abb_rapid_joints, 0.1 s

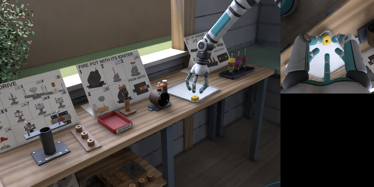R joints 0 43 98 19 33 -3, 644 50 73, 12 18 -98, 97 -22 7, 51, tips 0 -33 146, 32 -11 146, 19 27 147, -20 27 147, -32 -10 146. Torso joints 731. Base. Camera 47 1325 665, 57 -72 -40, -80 -59 -7
MoveAbsJ [-0.3,42.9,98.2,19.2,33.4,-2.9], vmax, fine, tool0;
g_MoveTo 50.7;
Set_thumb [0.0,-33.5,146.2];
Set_index [31.5,-10.5,146.5];
Set_middle [19.4,27.1,146.9];
Set_ring [-19.9,26.7,146.6];
Set_little [-31.7,-10.3,146.5];
Set_torso [730.7];
Set_base [0.0,0.0,0.0];

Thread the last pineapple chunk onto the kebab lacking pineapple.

MoveAbsJ [-0.6,46.7,94.0,19.4,37.6,-2.4], vmax, fine, tool0;
g_MoveTo 51.0;
Set_thumb [0.0,-34.1,146.2];
Set_index [31.5,-10.4,146.5];
Set_middle [19.5,27.4,147.0];
Set_ring [-19.8,26.7,146.7];
Set_little [-31.2,-10.2,146.8];
Set_base [0.1,0.0,0.0];
